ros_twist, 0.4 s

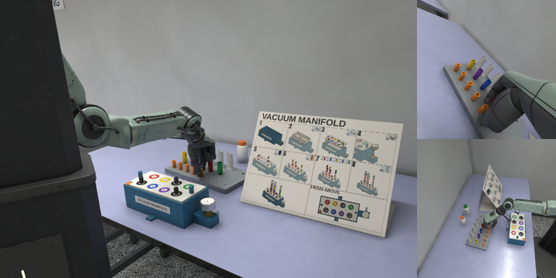R 395 -516 50, 5 -5 -100, 76 -65 7, 14, tips 19 33 148, 20 79 150, 8 53 89, -13 49 79. Base. Camera -722 -107 545, 88 -35 -31, -39 -92 -6

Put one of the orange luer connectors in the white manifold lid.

twist: {linear: {x: 0.000, y: -0.001, z: 0.000}, angular: {x: 0.00, y: 0.00, z: 0.00}}
gripper: {position: 0.004}
thumb: {thumb_x: 0.000, thumb_y: 0.018, thumb_z: 0.002}
index: {index_x: 0.005, index_y: -0.020, index_z: 0.000}
middle: {middle_x: 0.000, middle_y: 0.000, middle_z: 0.000}
ring: {ring_x: 0.000, ring_y: 0.000, ring_z: 0.000}
cmd_vel: {linear: {x: 0.000, y: 0.000}, angular: {z: 0.000}}
